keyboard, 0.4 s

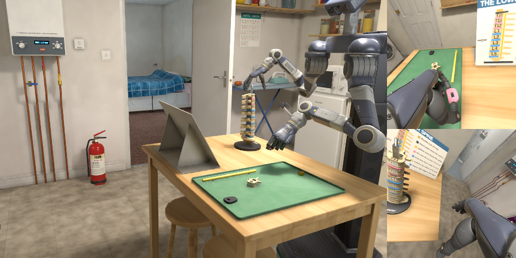R 380 237 1939, 0 100 0, -100 0 -5, 96, tips 15 -12 123, 21 106 124, 4 106 125, -13 107 122, -28 104 102. L 357 441 1389, -36 88 30, 63 0 77, 21, tips 16 -21 107, 17 -71 108, 6 -44 68, -9 -41 60, -21 -40 55. Base. Camera 1275, 0 25 97, 100 -1 0

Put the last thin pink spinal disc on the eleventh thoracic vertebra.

L> a20 r70 w55 e24 x15 thumb 1 -2 -1 index 0 1 0 middle 0 0 -3 ring -1 -1 -1 little -1 -1 -2
